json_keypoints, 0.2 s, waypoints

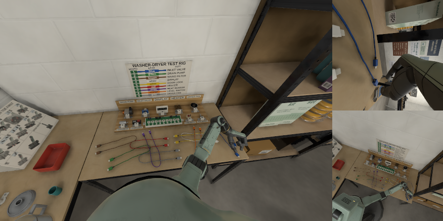R 289 -605 876, -73 -1 -68, 1 -100 1, 14, tips 19 33 149, 20 80 150, 8 52 89, -13 48 79. Base. Head -17 46. Camera 107 -24 1617, 67 -20 -72, -29 -96 0
{"arm": {"points": [376.3, -602.9, 957.8, 288.5, -587.4, 875.6, 288.8, -621.8, 876.1], "thumb": [19.3, 32.5, 148.8], "index": [20.2, 79.8, 150.2], "middle": [7.8, 52.3, 89.4], "ring": [-13.4, 48.2, 79.5]}, "base": [0.0, 0.0, 0.000], "head": [-0.296, 0.800]}

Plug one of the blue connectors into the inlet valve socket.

{"arm": {"points": [373.4, -599.6, 941.6, 285.1, -587.1, 859.5, 286.6, -621.6, 859.9], "thumb": [19.5, 32.3, 148.9], "index": [20.0, 79.4, 150.1], "middle": [7.7, 52.4, 89.7], "ring": [-13.4, 48.6, 79.1]}}
